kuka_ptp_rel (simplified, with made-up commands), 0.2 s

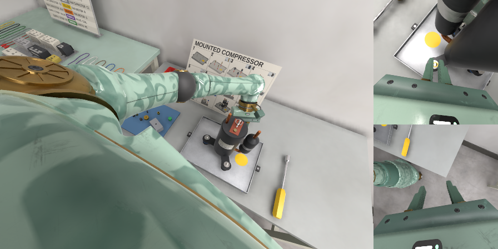R joints 45 106 -54 108 134 -74 150, 340 -499 314, 20 26 -95, 77 -64 -1, 52. L joints 59 12 -69 47 120 -105 100, 468 83 90, -40 -34 -85, -64 77 -1, 12. Torso joints 404. Base. Head 44 59. Camera 93 47 665, 37 36 -86, 69 -72 0

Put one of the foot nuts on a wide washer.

L: PTP_REL {A1 -0.11, A2 -0.20, A3 0.03, A4 -0.45, A5 -0.20, A6 0.19, A7 -0.39}
L: GRIP(0.0)
